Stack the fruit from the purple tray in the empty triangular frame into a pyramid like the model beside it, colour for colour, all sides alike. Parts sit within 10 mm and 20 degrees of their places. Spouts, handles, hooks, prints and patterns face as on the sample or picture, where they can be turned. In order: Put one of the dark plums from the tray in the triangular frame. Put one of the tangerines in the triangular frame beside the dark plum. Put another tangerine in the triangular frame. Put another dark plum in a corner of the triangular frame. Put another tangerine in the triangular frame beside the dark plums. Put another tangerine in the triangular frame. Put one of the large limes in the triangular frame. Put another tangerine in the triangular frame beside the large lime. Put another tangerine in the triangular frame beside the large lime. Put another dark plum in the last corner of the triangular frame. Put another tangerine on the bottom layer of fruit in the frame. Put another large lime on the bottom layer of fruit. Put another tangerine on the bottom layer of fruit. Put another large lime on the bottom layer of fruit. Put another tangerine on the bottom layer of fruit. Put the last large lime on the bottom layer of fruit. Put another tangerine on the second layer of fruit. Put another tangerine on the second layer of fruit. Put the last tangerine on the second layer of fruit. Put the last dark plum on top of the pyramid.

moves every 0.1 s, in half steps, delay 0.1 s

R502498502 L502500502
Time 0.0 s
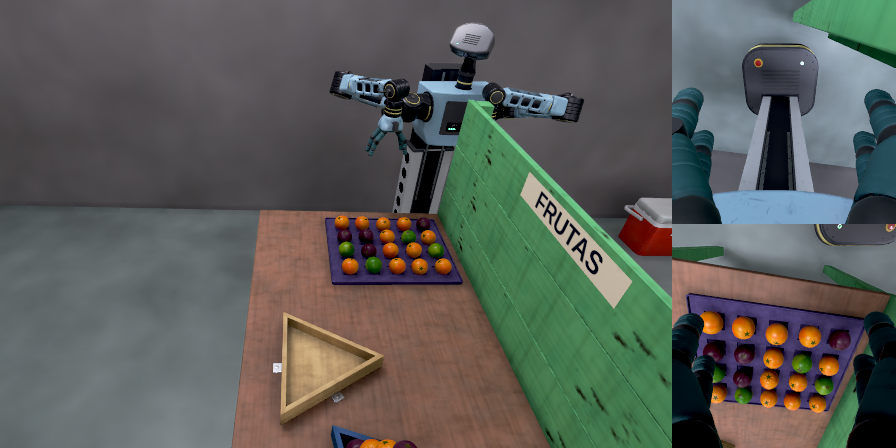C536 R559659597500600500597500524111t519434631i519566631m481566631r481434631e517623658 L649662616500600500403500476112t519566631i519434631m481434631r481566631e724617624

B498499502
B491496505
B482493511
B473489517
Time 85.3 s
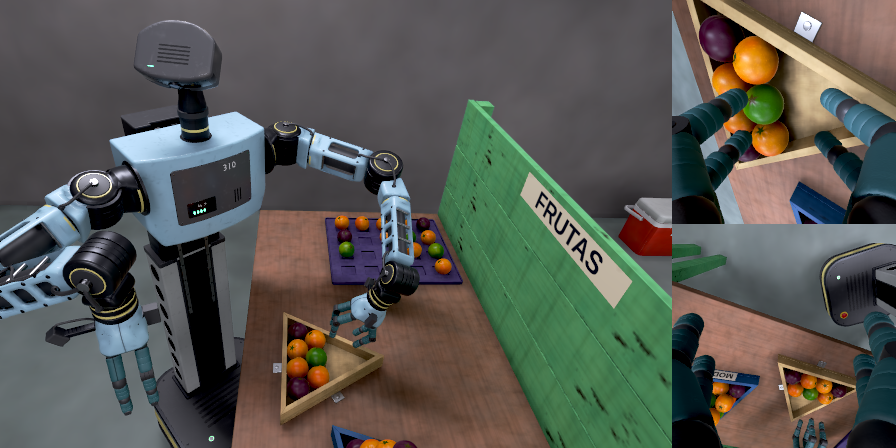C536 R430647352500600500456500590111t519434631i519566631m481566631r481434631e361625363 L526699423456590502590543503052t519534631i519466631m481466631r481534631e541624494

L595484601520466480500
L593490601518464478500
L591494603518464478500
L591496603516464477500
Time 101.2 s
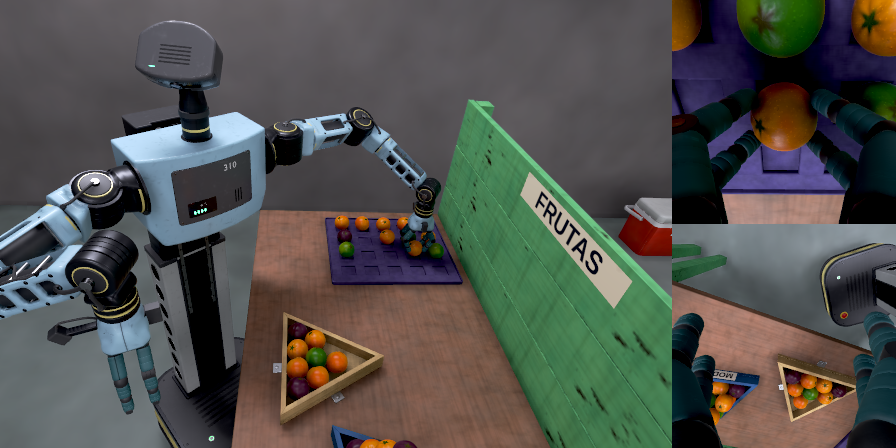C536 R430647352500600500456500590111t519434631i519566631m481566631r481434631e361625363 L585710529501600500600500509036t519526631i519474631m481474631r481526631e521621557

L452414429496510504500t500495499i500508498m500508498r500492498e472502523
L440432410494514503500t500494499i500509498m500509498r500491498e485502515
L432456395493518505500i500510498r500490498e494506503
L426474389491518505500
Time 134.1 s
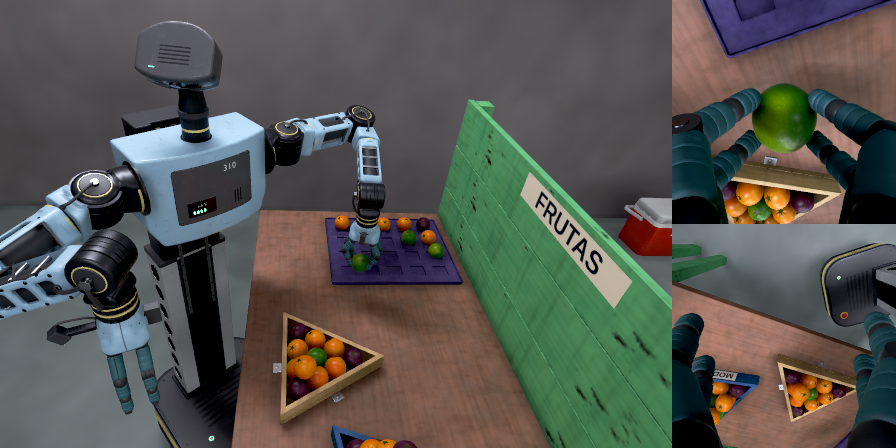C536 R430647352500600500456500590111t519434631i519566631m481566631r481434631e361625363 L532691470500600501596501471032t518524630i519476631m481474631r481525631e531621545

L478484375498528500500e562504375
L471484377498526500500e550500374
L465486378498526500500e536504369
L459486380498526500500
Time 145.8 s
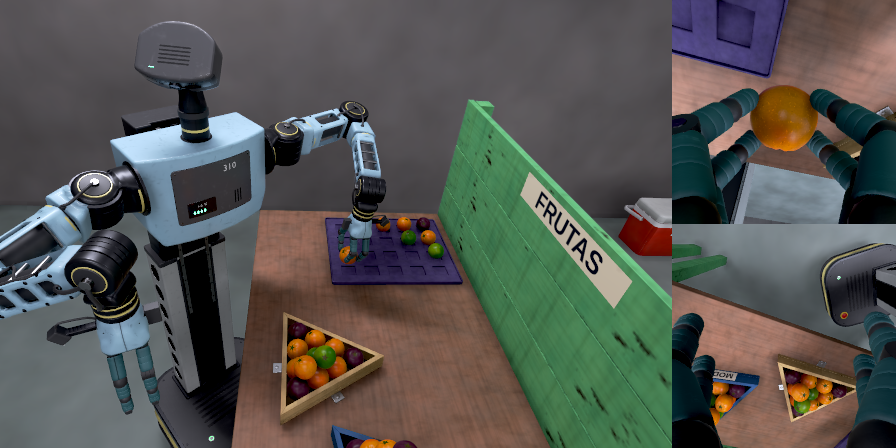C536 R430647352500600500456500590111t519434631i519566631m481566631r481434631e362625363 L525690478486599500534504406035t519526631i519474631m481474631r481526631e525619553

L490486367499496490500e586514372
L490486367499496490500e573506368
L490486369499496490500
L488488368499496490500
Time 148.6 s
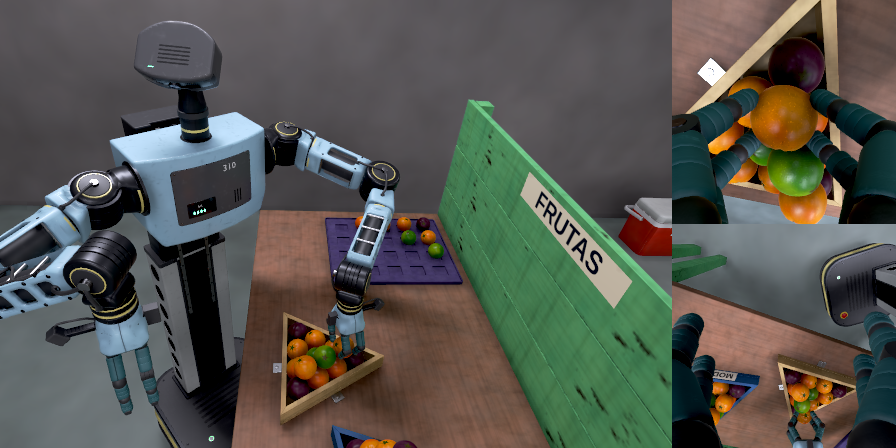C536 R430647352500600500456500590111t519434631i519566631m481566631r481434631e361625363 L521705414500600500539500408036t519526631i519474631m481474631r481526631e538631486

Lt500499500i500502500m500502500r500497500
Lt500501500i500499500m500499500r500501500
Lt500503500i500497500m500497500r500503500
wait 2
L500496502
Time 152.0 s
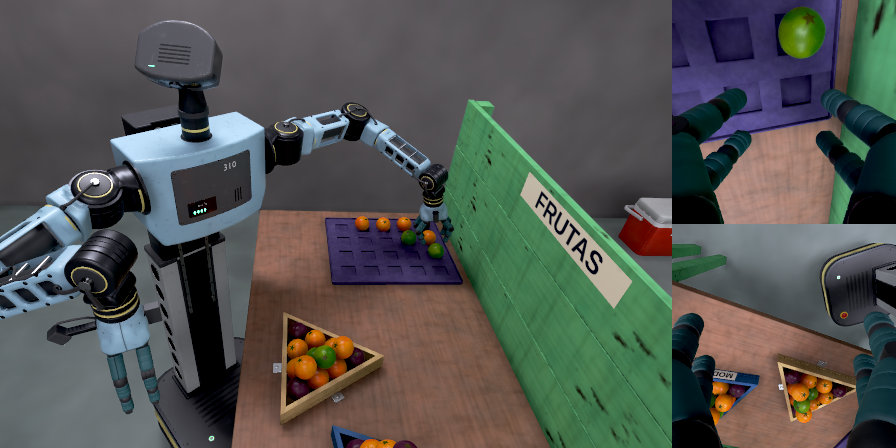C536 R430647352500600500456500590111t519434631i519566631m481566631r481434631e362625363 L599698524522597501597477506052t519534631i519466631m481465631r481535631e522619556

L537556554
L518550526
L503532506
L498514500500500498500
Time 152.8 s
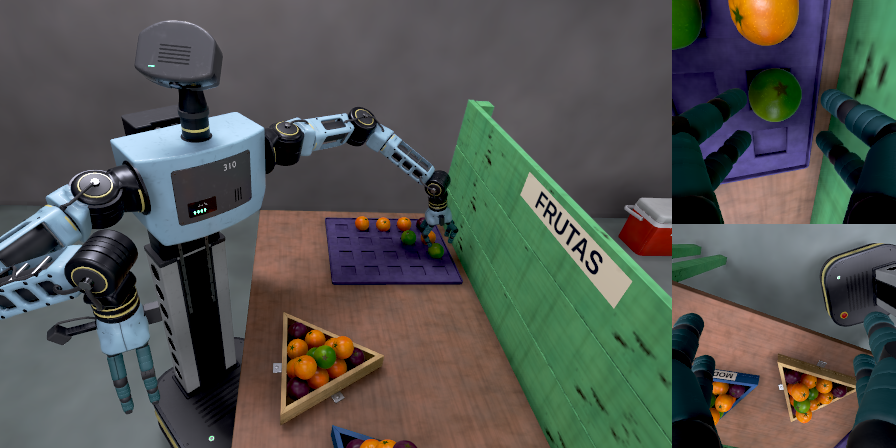C536 R430647352500600500456500590111t519434631i519566631m481566631r481434631e362625363 L604707531524597502597476509052t519534631i519465631m481465631r481535631e526621552

hold
L496498498
hold
L496498498
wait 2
L498514502
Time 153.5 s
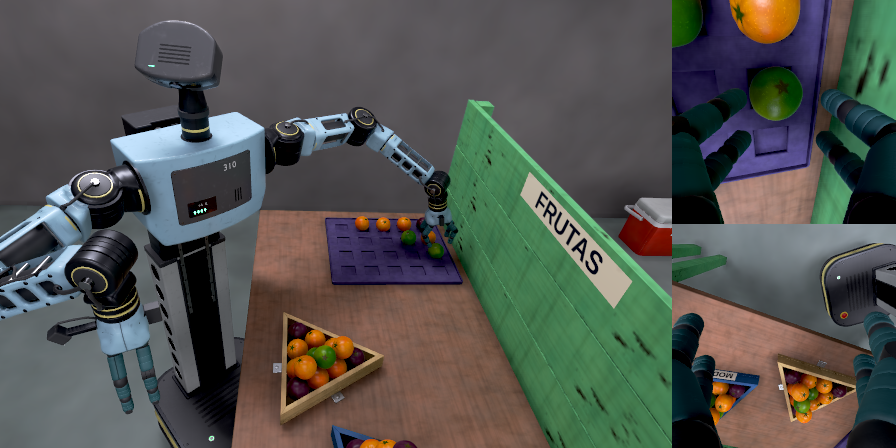C536 R430647352500600500456500590111t519434631i519566631m481566631r481434631e362625363 L604707531524597502597476509052t519534631i519465631m481465631r481535631e526621552

L500530504t500497500i500504500m500504500r500496500
L500542504i500505500m500505500r500495500
L500544502i500503500m500503500r500497500
L498538502t500497500i500505499m500505499r500495499
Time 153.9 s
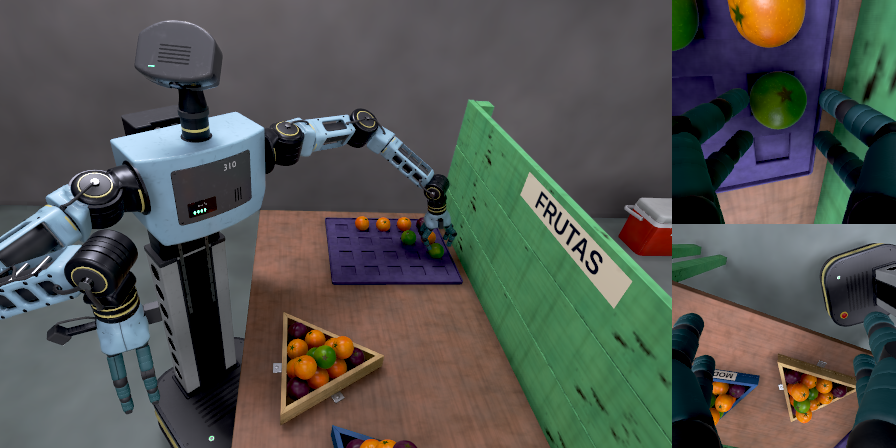C536 R430647352500600500456500590111t519434631i519566631m481566631r481434631e362625363 L604713531524597502597476509047t519532631i519469631m481469631r481531631e528622550

L498530500500500498500t500499500i500500501m500501500r500499500
L498516500
L498506500i500499500r500502500
Lm500499500r500501500
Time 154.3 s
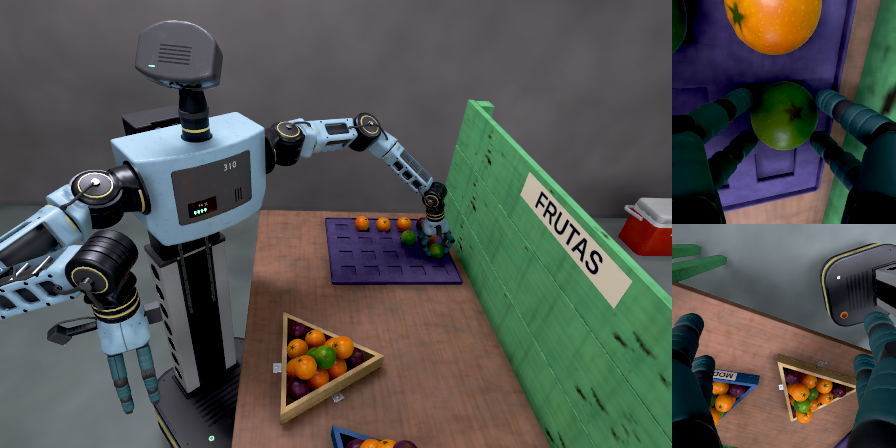C536 R430647352500600500456500590111t519434631i519566631m481566631r481434631e362625363 L605718531524597502597476509045t519530631i519469631m481470631r481530631e529623548

Lt500496500i500505499m500505500r500495500
Li500505500r500495500
Lt500496500r500495500
Lt500496500i500504500m500499500r500501500
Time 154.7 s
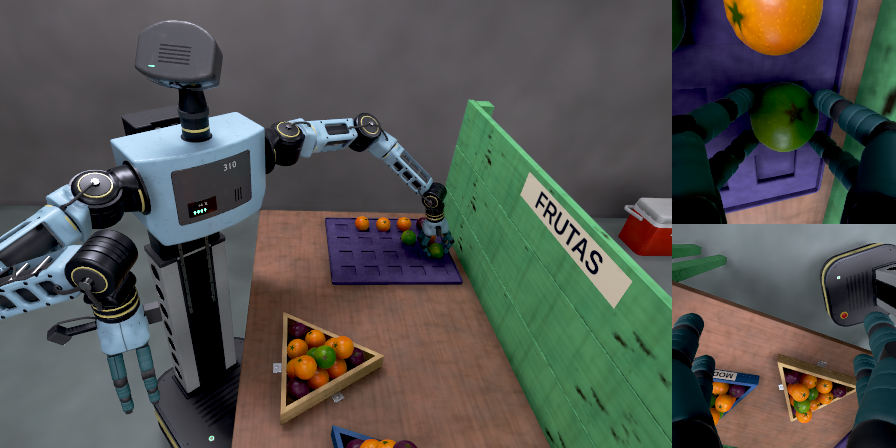C536 R430647352500600500456500590111t519434631i519566631m481566631r481434631e362625363 L605718531524597502597476509038t519527631i519473631m481473631r481528631e529623548

Lt500498500m500504499r500496499
Lt500496499i500509498m500510498r500490498
L498494500t500497499i500507498m500508498r500492498
L498476500
L496450498i500505499m500506499
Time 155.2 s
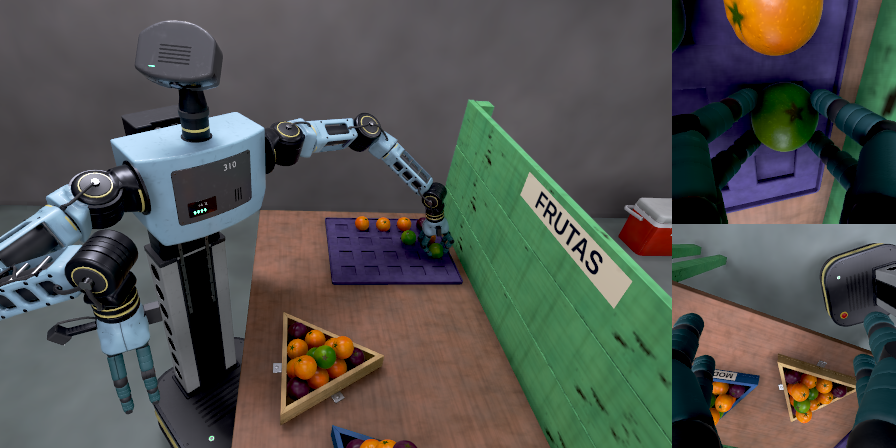C536 R430647352500600500456500590111t519434631i519566631m481566631r481434631e362625363 L605718531524597502597476509035t519526631i519475631m481474631r481526631e529623548

L485424487
L469408471498502500500
L449410447498504500500t500496500i500506499m500507499r500493499
L435424428496508500500t500495499i500508498m500508498r500492498e462490541
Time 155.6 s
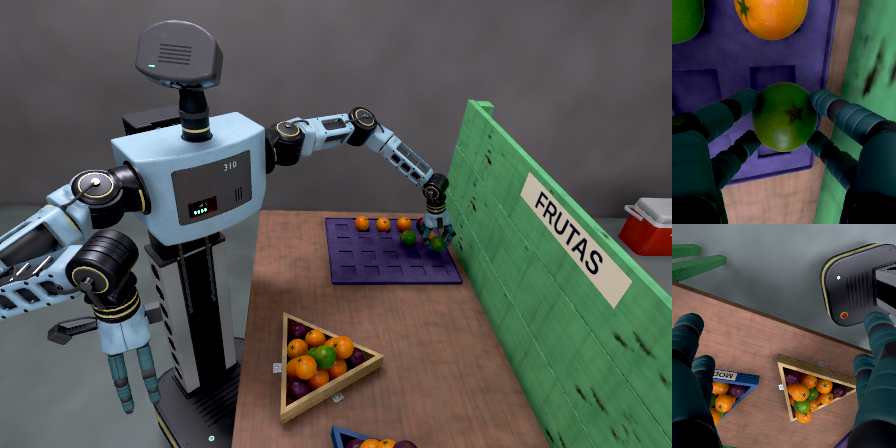C536 R430647352500600500456500590111t519434631i519566631m481566631r481434631e362625363 L600703526525597501597475508035t519526631i519475631m481474631r481526631e523619555

Re500496500 L424444414494510499500m500509498r500491498e467496531
L418460410494510499500i500508498e474500524
L414472406492512499500
L412480405492512499500
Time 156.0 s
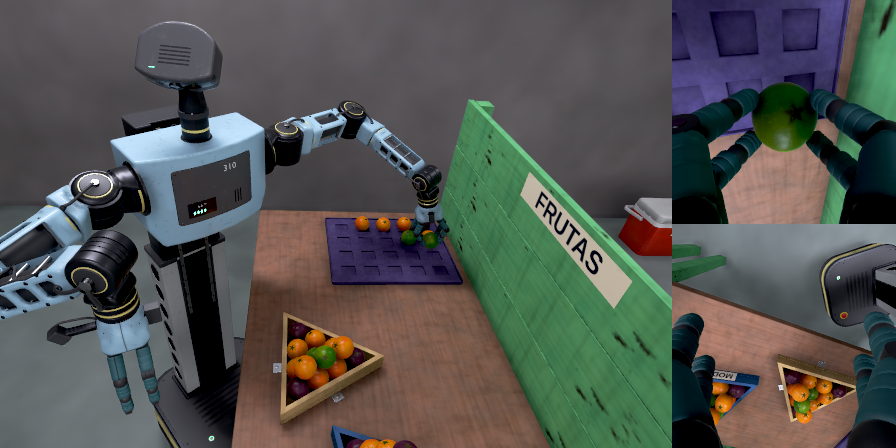C536 R430647352500600500456500590111t519434631i519566631m481566631r481434631e362625363 L589695513526597497597474504034t519525630i519475631m481475631r481526631e517618560

L411486403492512499500
L411488403492512499500
L411490401492512499500
L411488403492512499500
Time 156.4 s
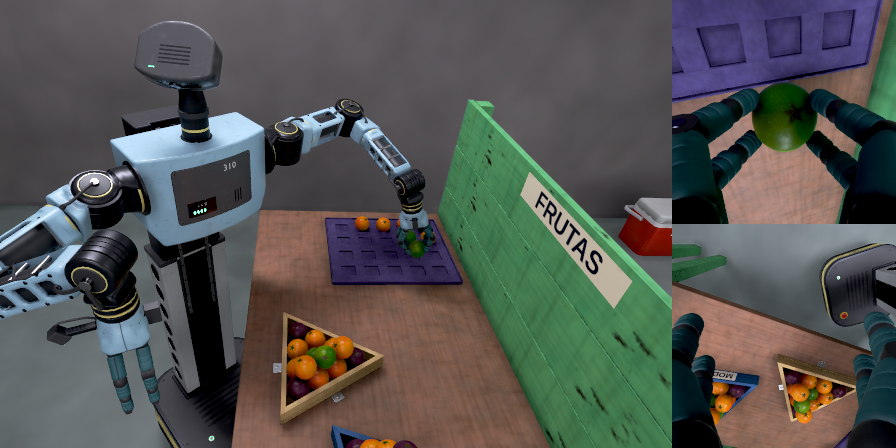C536 R430647352500600500456500590111t519434631i519566631m481566631r481434631e362625363 L574692496527596492596473498034t519525630i519475631m481475631r481526631e517618561

L411488403492512499500
L411488403492512499500
L411490403492512499500
L410488405494512497500
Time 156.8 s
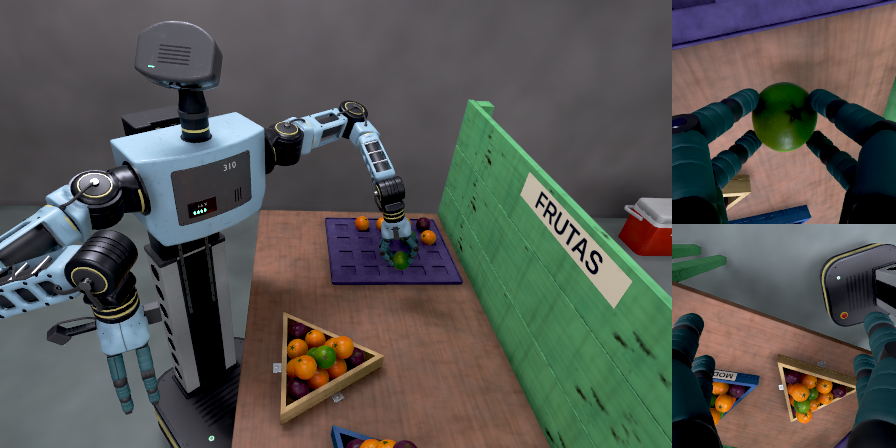C536 R430647352500600500456500590111t519434631i519566631m481566631r481434631e362625363 L556690476528595485595471492034t519525630i519475631m481475631r481526631e522618556

L412488405494512497500
L412488405492512497500
L412488405492512497500e555512423
L412488405492512497500e555510411
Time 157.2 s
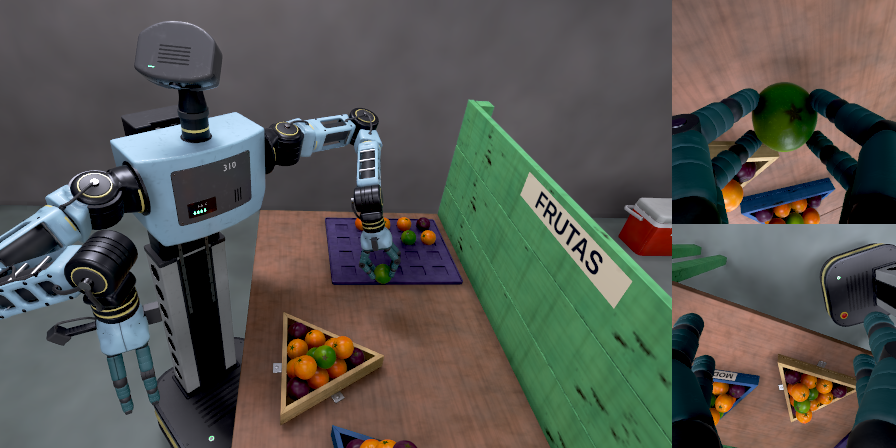C536 R430647352500600500456500590111t519434631i519566631m481566631r481434631e361625363 L543688461528594480594469487034t519525630i519475631m481475631r481526631e531621545

L414488406492512497500e552506394
L414490408492512497500
L412492407494512497500
L412496407494510497500
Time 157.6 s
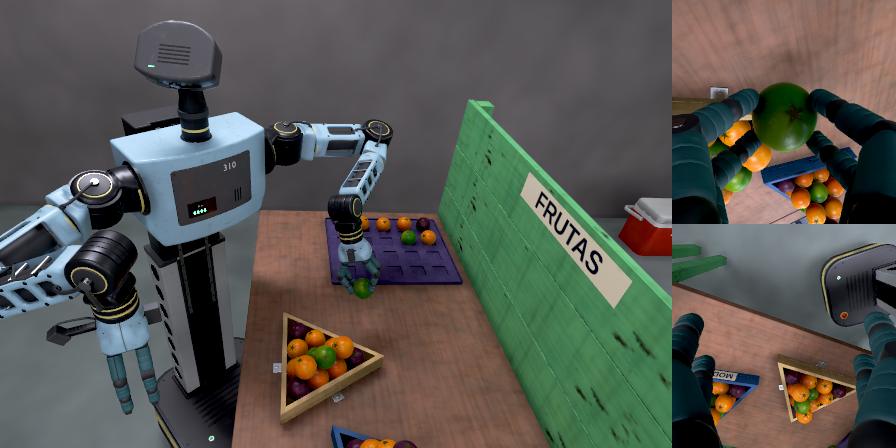C536 R430647352500600500456500590111t519434631i519566631m481566631r481434631e361625363 L528687444529592475592466482034t519525630i519475631m481475631r481526631e540623525

L412504405494510497500
L416516410494508497500e505522366
L427542423494506497500
L443566440
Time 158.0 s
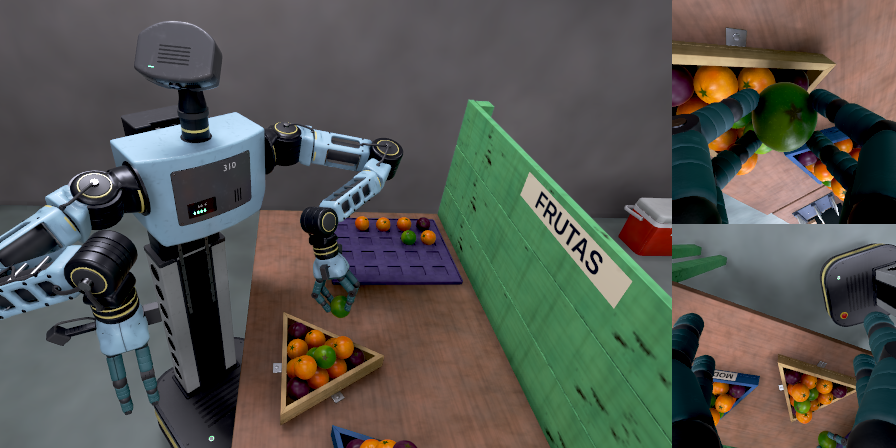C536 R430647352500600500456500590111t519434631i519566631m481566631r481434631e361625363 L513688427529591471591464478034t519525630i519475631m481475631r481526631e542627501

L465576465
L485572487
L498558500
L501542506
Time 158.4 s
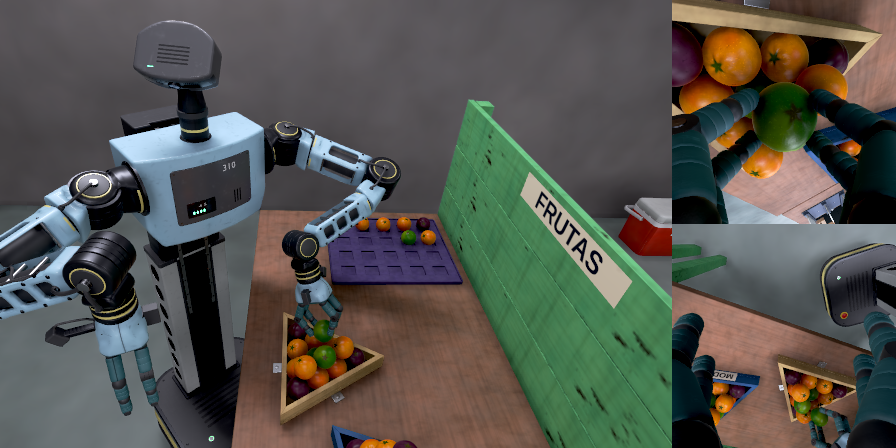C536 R430648352500600500456500590111t519434631i519566631m481566631r481434631e361625363 L507701420530591470590463478034t519525630i519475631m481475631r481526631e539634493

L501522506
L500508504
hold
L500500502
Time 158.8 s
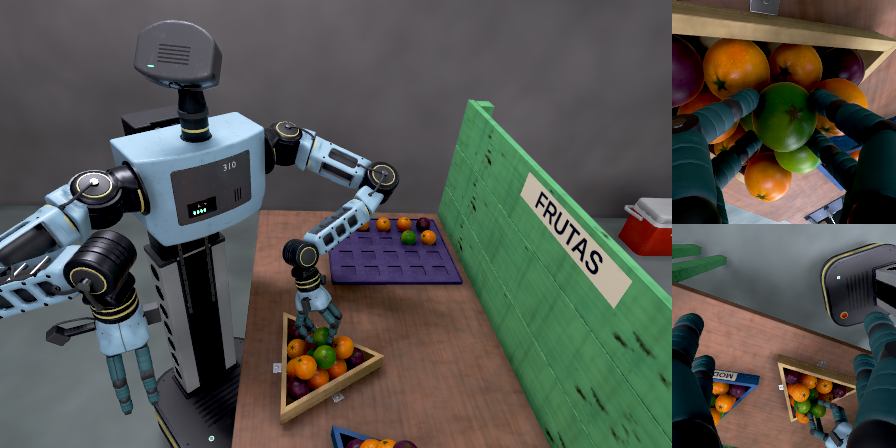C536 R430647352500600500456500590111t519434631i519566631m481566631r481434631e361625363 L507705420529591469590463477034t519525630i519475631m481475631r481526631e539636494

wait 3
L502498504
L501500506
hold
hold
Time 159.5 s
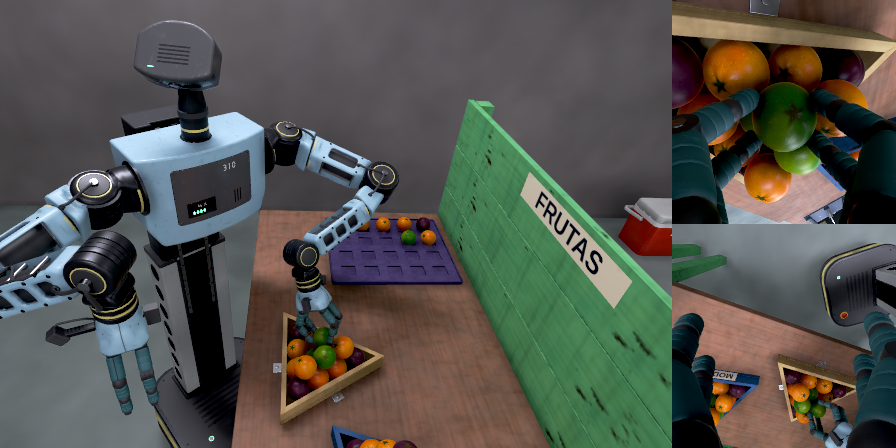C536 R430647352500600500456500590111t519434631i519566631m481566631r481434631e361625363 L507705420529591469590463477034t519525630i519475631m481475631r481526631e539636494

hold
Lt500497500i500506499m500506499r500494499
Lt500499500i500502500m500502500r500498500
Lt500501500i500499500m500499500r500501500
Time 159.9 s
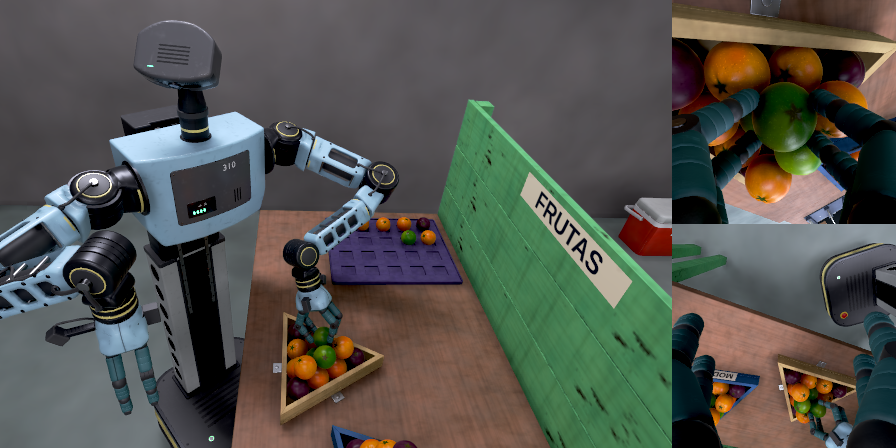C536 R430647352500600500456500590111t519434631i519566631m481566631r481434631e361625363 L507705421529591469590463477034t519525631i519475631m481474631r481526631e539636494

Lt500503500i500497500m500497500r500503500
Lt500503500i500496500m500497500r500503500
Li500497500
Li500497500
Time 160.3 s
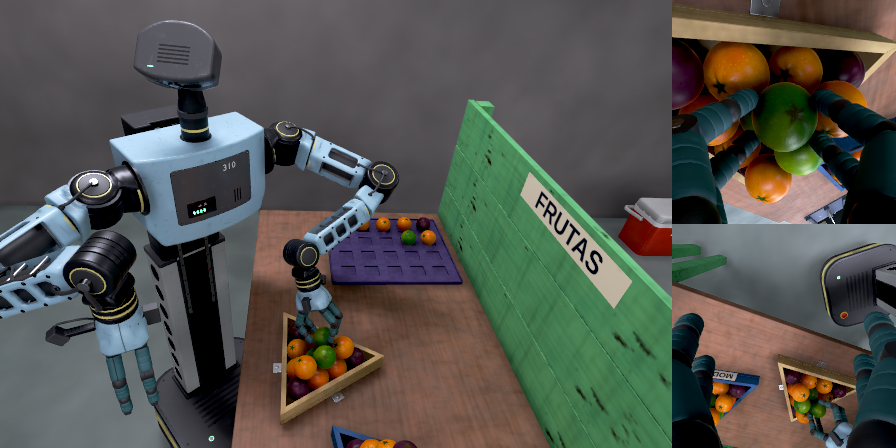C536 R430647352500600500456500590111t519434631i519566631m481566631r481434631e361625363 L507705421529591469590463477038t519528631i519473630m481472631r481529631e539636494

hold
L500496502i500497501
L497478506i500496501e504484498
L497458512
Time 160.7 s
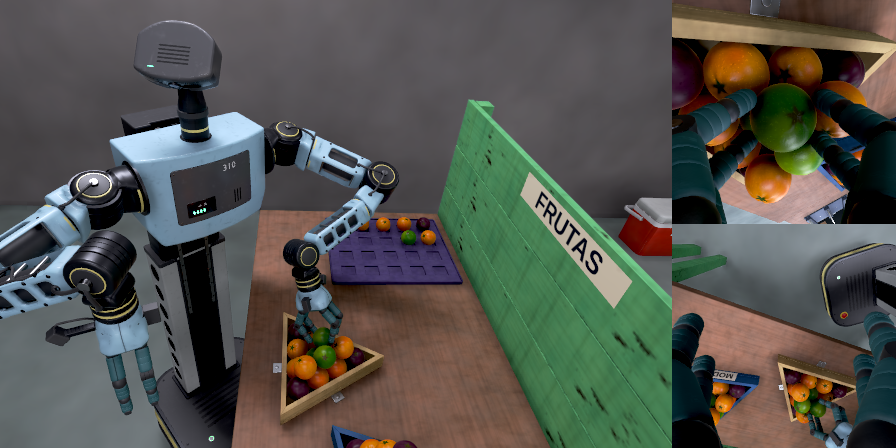C536 R430648352500600500456500590111t519434631i519566631m481566631r481434631e361625363 L507705421529591469590463477041t519529631i519472631m481471631r481529631e539635494

L507436531502502500500i500499500
L523426552504504500500t500505500i500496500m500495500r500505500
L549436575506512499500
L570456591510518499500t500505500
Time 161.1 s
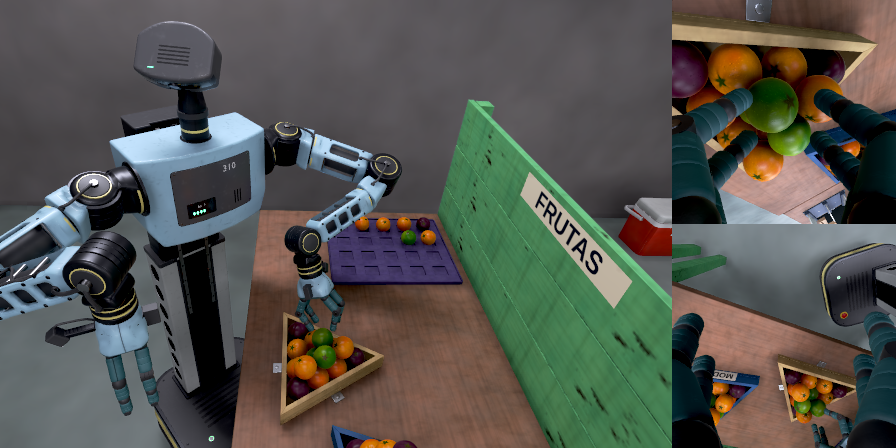C536 R430648352500600500456500590111t519434631i519566631m481566631r481434631e361625363 L509694426528591470590464475047t519531631i519468631m481469631r481531631e542628504

L583474600514522499500i500498500
L587486603516526500500
L587494603516528500500m500499500r500501500
L585500604516528500500
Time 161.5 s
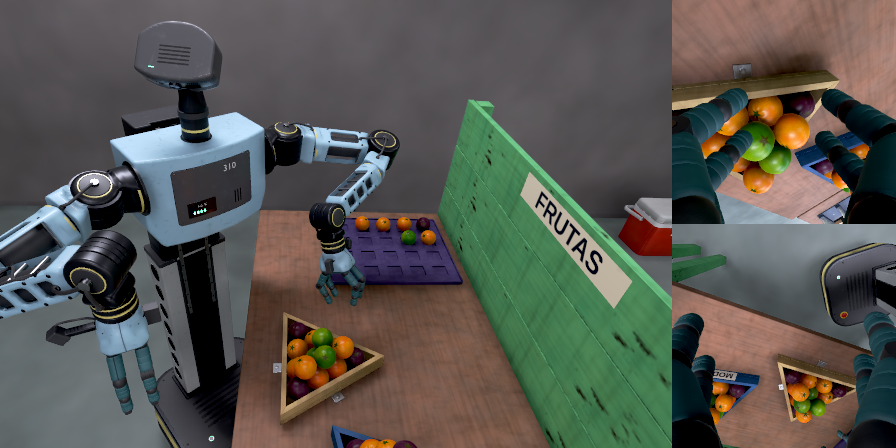C536 R430647352500600500456500590111t519434631i519566631m481566631r481434631e361625363 L523689444525593473585466460052t519535631i519466631m481466631r481534631e538623531

L580504608516528500500
L576504610516530500500
L570506613516532500500
L563506616516532500500
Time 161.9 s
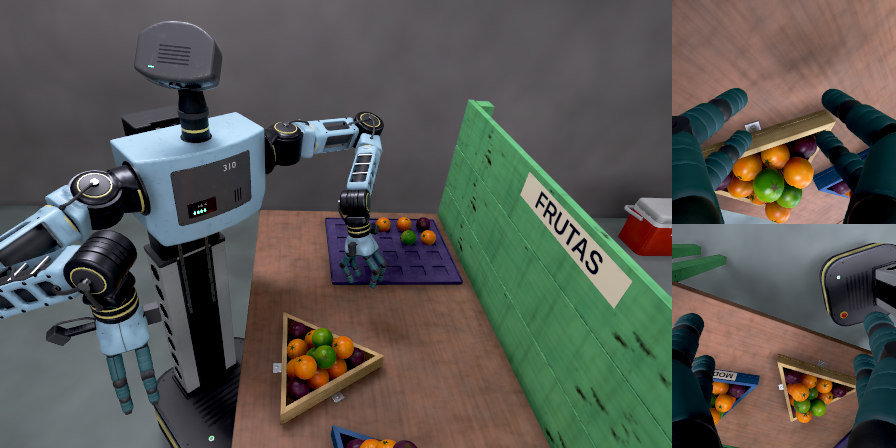C536 R430647352500600500456500590111t519434631i519566631m481566631r481434631e361625363 L539690465519596478575471440052t519535631i519466631m481466631r481534631e526620552

Re502502500 L555506622516532501500e423494575
L549506623516532501500
L538506626516534501500
L530506627516534501500
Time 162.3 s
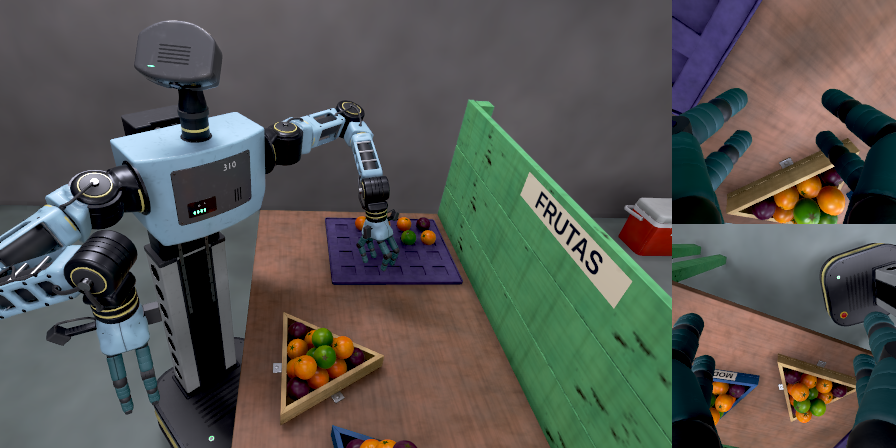C536 R430647352500600500456500590111t519434631i519566631m481566631r481434631e362625363 L548691484515597483563477426052t519535631i519466631m481466631r481534631e512618564

L522506631514534503500
L514506632514534503500e424490537
L506506633514534505500e427488531
L498506632514534505500e431488524
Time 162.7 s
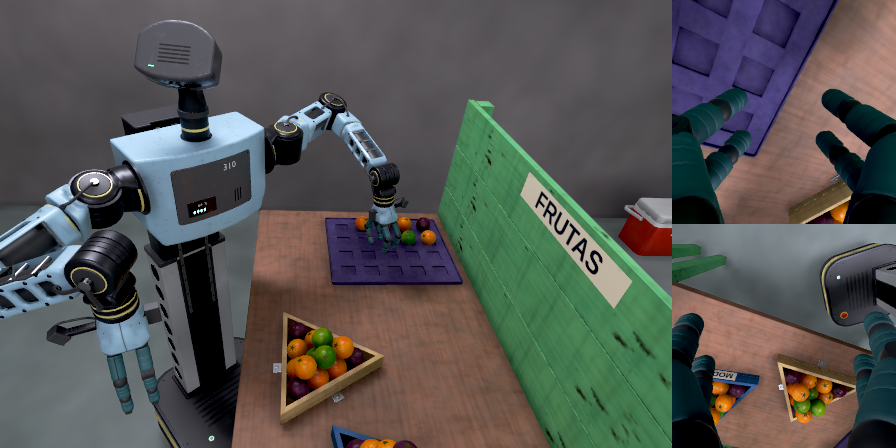C536 R430647352500600500456500590111t519434631i519566631m481566631r481434631e362625363 L552693511509599489544486411052t519535631i519466631m481466631r481534631e498616571

L490506632514532505500e430484522
L484506631512532505500e436484514
L478508630512532505500e437480512
L476512630512532505500e441484509
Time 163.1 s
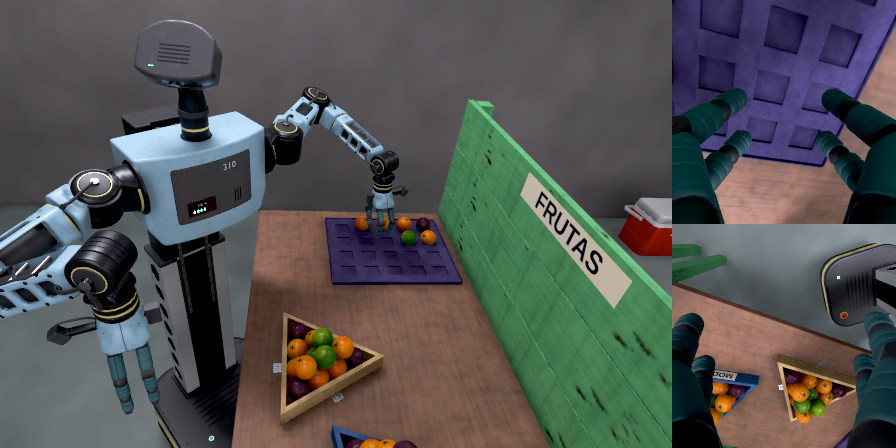C536 R430647352500600500456500590111t519434631i519566631m481566631r481434631e362625363 L549694534504600495526494404052t519535631i519466631m481466631r481534631e486613575

L472518628510528505500e449488505
L470524626508524505500e453492504
L471538616506518505500e476482500
L475550600e500470496
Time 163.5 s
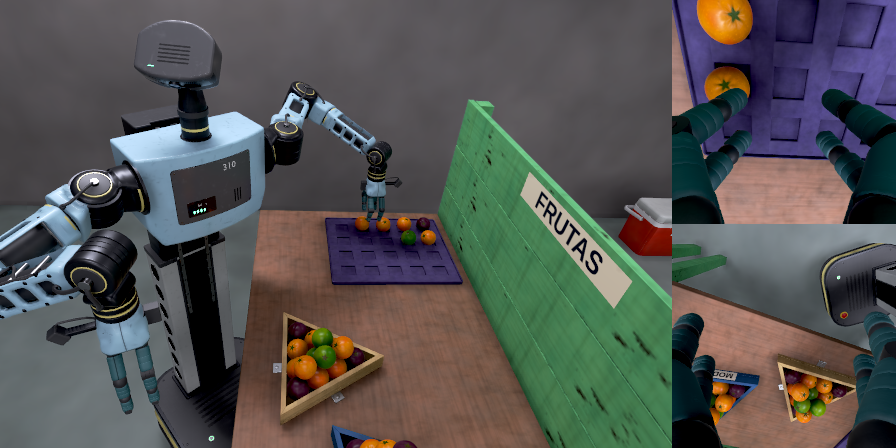C536 R430647352500600500456500590111t519434631i519566631m481566631r481434631e362625363 L544699556501600498511498401052t519535631i519466631m481466631r481534631e477611575

L481554569e523472494
L490550537502502500500
L495534512
hold
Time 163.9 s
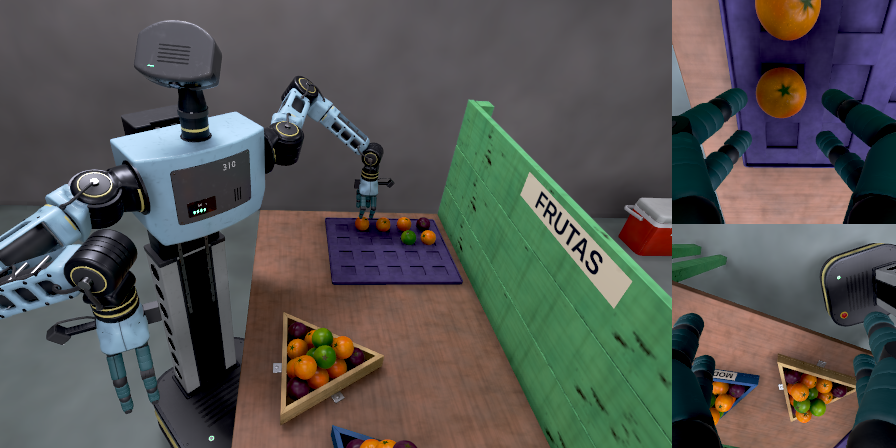C536 R430647352500600500456500590111t519434631i519566631m481566631r481434631e362625363 L542707565500600499509499400052t519535631i519466631m481466631r481534631e481608575

hold
hold
hold
hold
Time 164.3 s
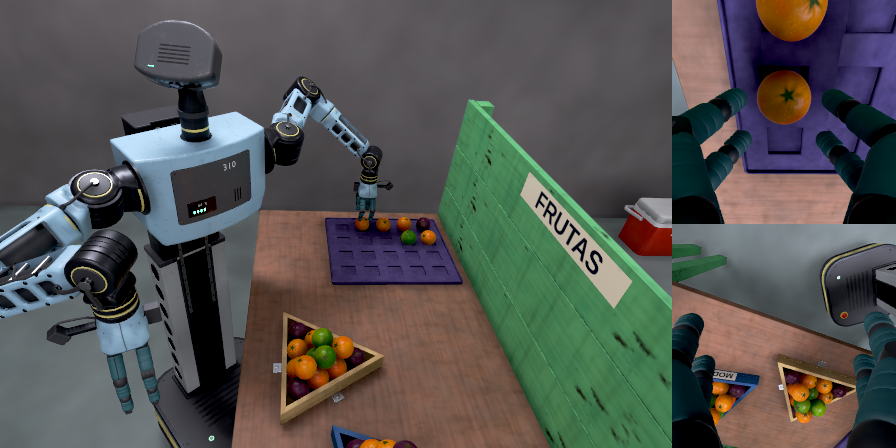C536 R430647352500600500456500590111t519434631i519566631m481566631r481434631e362625363 L542708565500600500509500400052t519535631i519466631m481466631r481534631e481608575

hold
hold
L498500500
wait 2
L498514500
L498528500t500496500i500503500m500503500r500496500
L498540500502498500500i500505500m500505500r500495500
L498540500i500503500m500503500r500497500
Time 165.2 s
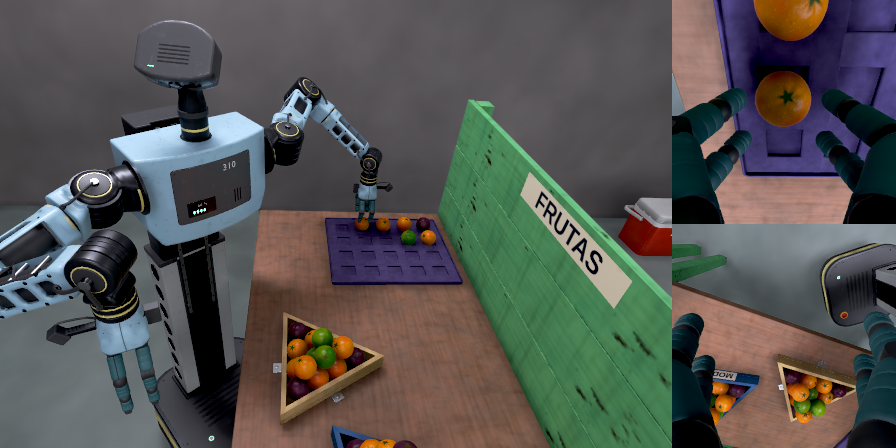C536 R430647352500600500456500590111t519434631i519566631m481566631r481434631e362625363 L542711565500600500509500400049t519533631i519467631m481467631r481533631e483609575

L500536500t500497499i500506499m500506499r500495499
L498526500500500500500t500499500i500501500m500501500r500500501
L498516502i500499500m500499500r500501500
Lt500501501
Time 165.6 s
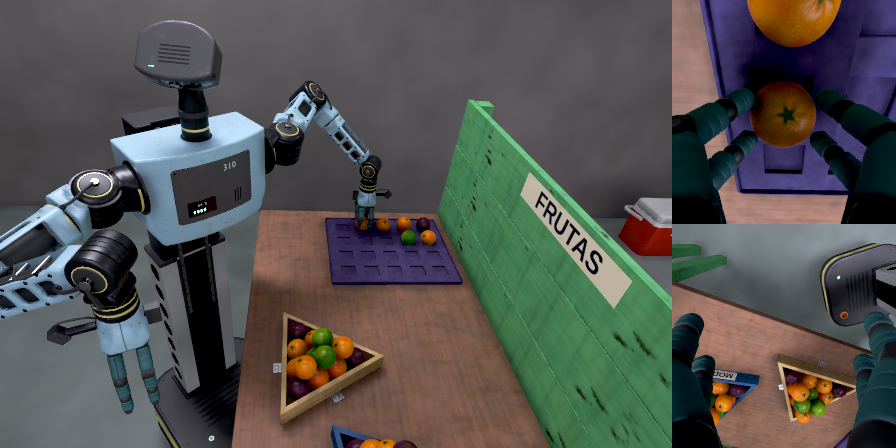C536 R430647352500600500456500590111t519434631i519566631m481566631r481434631e362625363 L542717565500600500510501400043t519530630i519471631m481471631r481530631e486611574

hold
Lt500495500i500505500m500505500r500495500
Li500505500m500505500r500495500
Lt500495500i500505500r500495500
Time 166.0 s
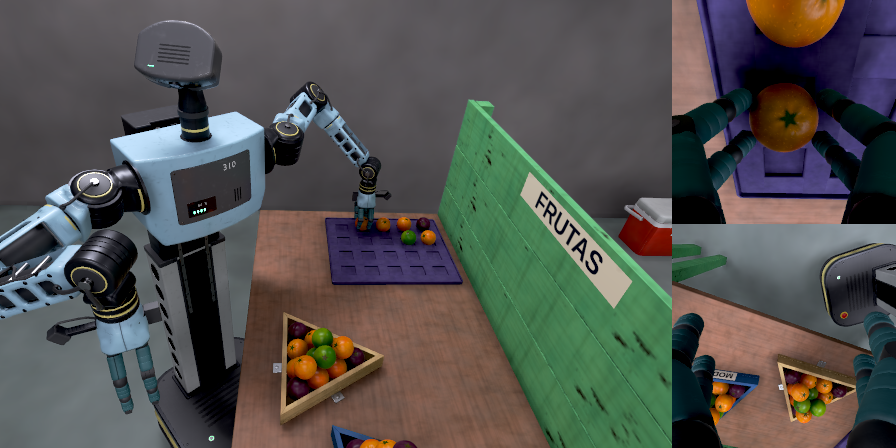C536 R430647352500600500456500590111t519434631i519566631m481566631r481434631e362625363 L542718565500600500510500400040t519528631i519472631m481471631r481529631e486611574

Lt499500500i500500501m500499500r500495500
Lt500497499i500504499m500504499r500496499
Lt500494498i500510497m500510498r500492498
L500496500
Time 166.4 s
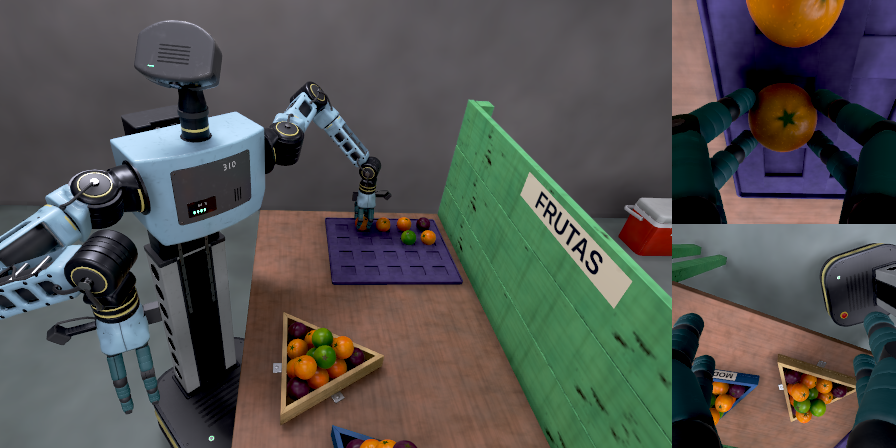C536 R430647352500600500456500590111t519434631i519566631m481566631r481434631e362625363 L542718565500600500510500400037t519527631i519473631m481472631r481526631e486611574

L500476500t500495499i500509498e484494502
L498450496e476484502
L498422478e468472501
L498408456500502500500t500495499m500509498r500492498e468464499
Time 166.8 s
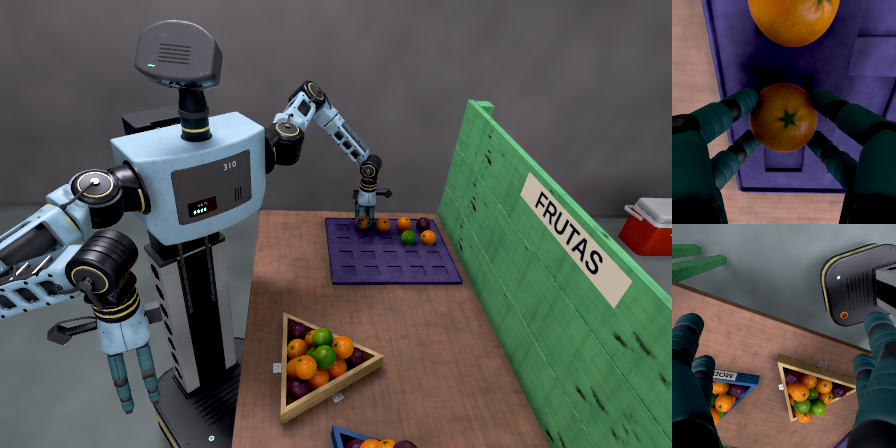C536 R430647352500600500456500590111t519434631i519566631m481566631r481434631e362625363 L542713565500600500510501400035t519526631i519474631m481473631r481526631e482609575

L499412426500504500500t500494499i500509498e482468496
L499428401500506500500e498476496
L499448383498506500500e516488496
L498462375498508502500e535496495
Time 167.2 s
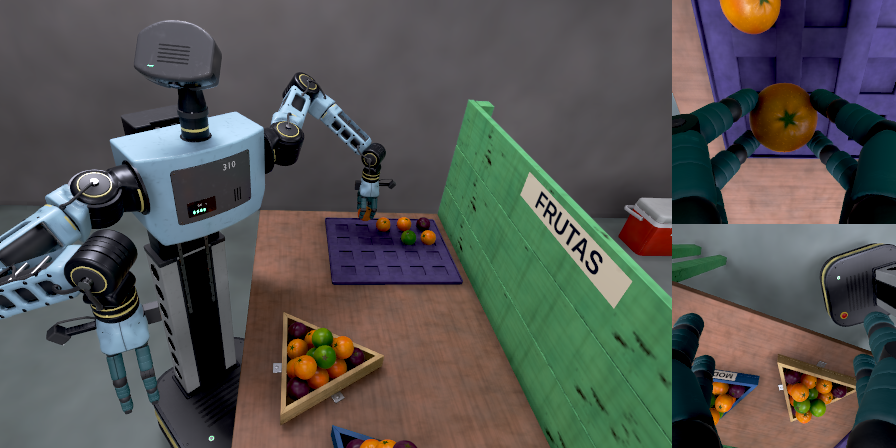C536 R430647352500600500456500590111t519434631i519566631m481566631r481434631e362625363 L542697548500600501507501400035t519526631i519474631m481474631r481526631e481604574

L494474371498508502500e547504494
L492482369500508500500e563512490
L488486368500508500500e569518488
L484486370498508500500e576524481
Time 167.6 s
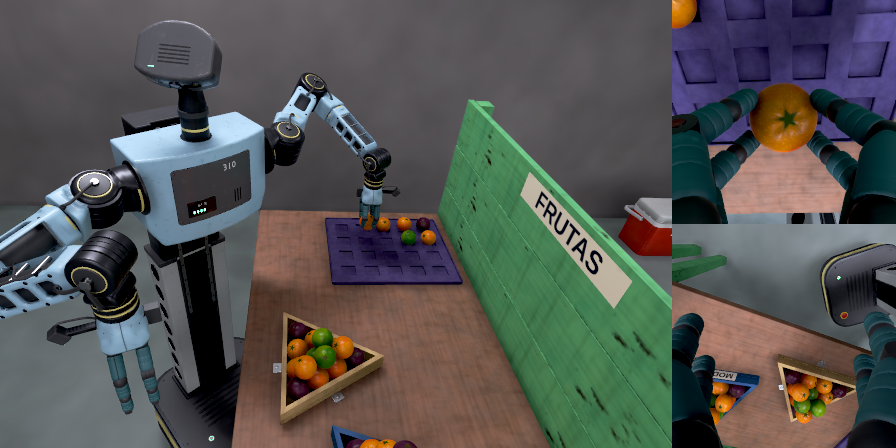C536 R430647352500600500456500590111t519434631i519566631m481566631r481434631e362625363 L541693525500600501502501400035t519526631i519474631m481474631r481526631e491605572

L480488372498508500500
L476488371498508500500
L472488373498508500500
L466488374498508500500
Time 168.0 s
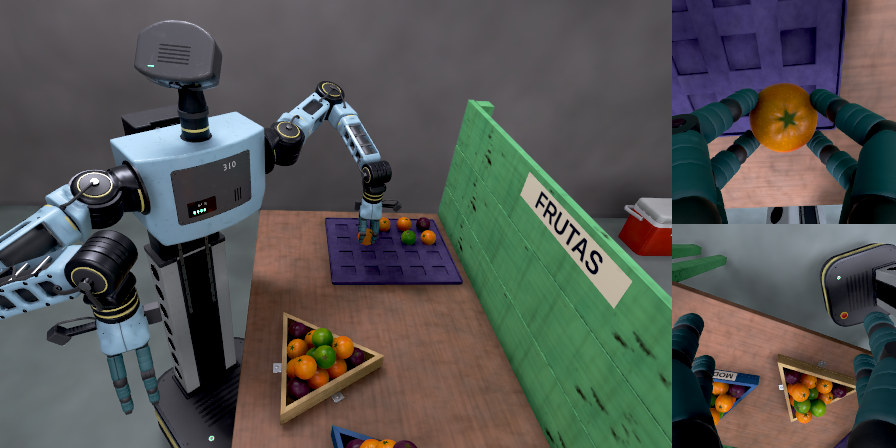C536 R430647352500600500456500590111t519434631i519566631m481566631r481434631e362625363 L538691502500600501497501400035t519526631i519474631m481474631r481526631e507610567

L459488376498510500500
L455488377498510500500
L451488381498508500500
L445488382498508502500
